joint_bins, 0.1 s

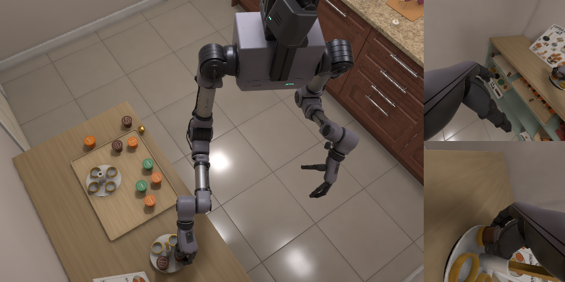R joints 10 9 81 3 -42 -40, 574 -378 56, 28 -48 -83, 87 50 1, 36, tips 15 21 124, 23 72 125, 5 73 125, -12 43 56, -28 40 51. L joints -17 -3 140 26 -86 37, 357 142 208, -2 -72 -69, -95 -20 23, 96, tips 15 12 123, 26 -105 124, 5 -106 125, -16 -106 122, -40 -102 103. Torso joints 713. Base. Camera 952 -314 1614, -49 5 -87, 7 100 2

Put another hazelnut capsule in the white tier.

128 128 128 128 128 128 71 127 122 129 128 130 129 128 130 129 128 128 128 128 128 128 128 128 128 128 128 128 255 128 128 128 128 128 128 128 128 128 128 128 128 128 128 128 128 128 128 128
